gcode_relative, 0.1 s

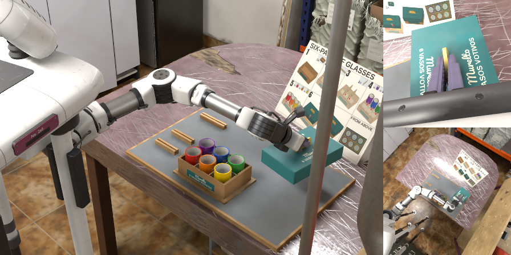R 674 -582 184, 74 -32 -59, -40 -92 1, 5. Base. Camera -666 -967 1175, 71 41 -57, 50 -87 -1

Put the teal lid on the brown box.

G91 G1 X-4.5 Y12.2 Z1.6 A0.2 B0.0 C-4.0 S0.0
